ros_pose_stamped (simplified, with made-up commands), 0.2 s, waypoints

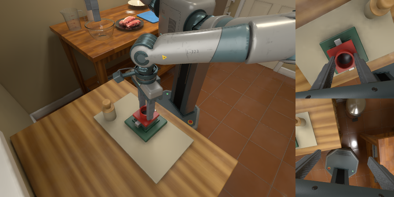R 521 27 1219, 0 0 -100, 0 -100 0, 128. L 467 413 973, 0 0 -100, 4 -100 0, 49. Camera 630 748 1447, -31 -61 -73, -90 44 1
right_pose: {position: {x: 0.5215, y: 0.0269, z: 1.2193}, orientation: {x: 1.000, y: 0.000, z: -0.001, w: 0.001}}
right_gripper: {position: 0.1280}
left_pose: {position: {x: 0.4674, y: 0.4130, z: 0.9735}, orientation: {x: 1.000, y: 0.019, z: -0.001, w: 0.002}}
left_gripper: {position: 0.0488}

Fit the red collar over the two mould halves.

right_pose: {position: {x: 0.5215, y: 0.0271, z: 1.2192}, orientation: {x: 1.000, y: 0.000, z: -0.001, w: 0.000}}
left_pose: {position: {x: 0.4673, y: 0.4131, z: 0.9728}, orientation: {x: 1.000, y: 0.019, z: -0.002, w: 0.002}}
left_gripper: {position: 0.0698}
